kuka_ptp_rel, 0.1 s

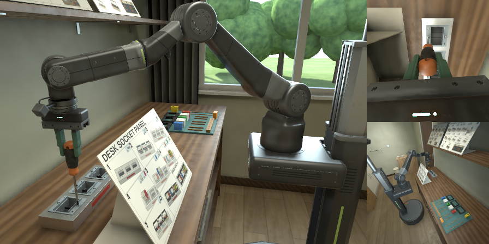R joints -36 63 38 0 80 121, 669 364 222, 0 0 -100, 100 9 0, 31. Torso joints 520. Base. Camera 216 979 541, 20 -93 -32, -98 -21 0

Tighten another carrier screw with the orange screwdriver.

PTP_REL {A1 0.01, A2 0.09, A3 -0.20, A4 0.03, A5 0.28, A6 11.70}
GRIP(21.4)
